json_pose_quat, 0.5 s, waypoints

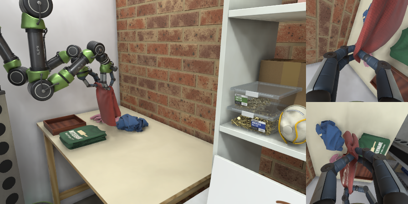R 395 -339 312, 0 0 -100, -99 11 0, 0, tips 0 -13 144, 12 3 146, -12 2 146. L 449 -198 311, 67 -27 -70, -72 1 -69, 1, tips 0 9 144, 12 -10 146, -12 -8 146. Base. Camera -617 -1195 587, 84 47 -27, 48 -88 0
{"right": {"position": [0.395, -0.339, 0.312], "rotation": [0.001, 0.668, -0.744, 0.001], "gripper": 0.000, "thumb": [0.000, -0.013, 0.144], "index": [0.012, 0.003, 0.146], "middle": [-0.012, 0.002, 0.146]}, "left": {"position": [0.449, -0.198, 0.311], "rotation": [0.173, -0.612, 0.688, -0.350], "gripper": 0.001, "thumb": [0.000, 0.009, 0.144], "index": [0.012, -0.010, 0.146], "middle": [-0.012, -0.008, 0.146]}, "base": [0.000, 0.000, 0.000]}

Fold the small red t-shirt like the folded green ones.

{"right": {"position": [0.414, -0.320, 0.312], "rotation": [0.001, 0.691, -0.723, 0.001], "thumb": [0.000, 0.016, 0.127], "index": [0.012, -0.021, 0.132], "middle": [-0.012, -0.022, 0.131]}, "left": {"position": [0.461, -0.176, 0.311], "rotation": [0.183, -0.633, 0.669, -0.343], "gripper": 0.000, "thumb": [0.000, -0.020, 0.126], "index": [0.012, 0.013, 0.134], "middle": [-0.012, 0.016, 0.133]}, "base": [-0.001, 0.003, -0.050]}
